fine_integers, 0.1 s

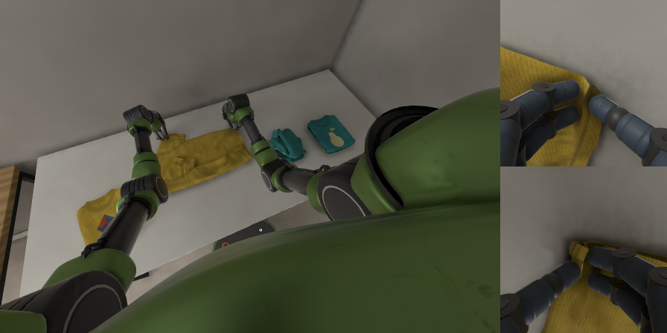R 673 -167 18, 0 0 -100, -95 -32 0, 5, tips 0 -11 146, 12 12 146, -12 10 147. L 765 189 19, 0 0 -100, 96 -28 0, 7, tips 0 13 145, 12 -12 146, -12 -10 147. Base. Camera 91 -24 764, 39 -17 -90, -39 -92 0
67326,-16694,1846,25507,-18336,-45,538,0,-1134,14554,1152,1206,14622,-1151,1023,14679,76521,18896,1856,-25139,-18792,-12,737,0,1332,14526,1152,-1190,14628,-1151,-1040,14654,0,0,0

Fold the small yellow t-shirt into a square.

67280,-16705,1768,25510,-18338,-34,0,0,-634,14555,1152,806,14622,-1152,523,14679,76367,18938,1819,-25137,-18794,-17,0,0,932,14526,1152,-790,14628,-1152,-540,14654,9,-1,-1
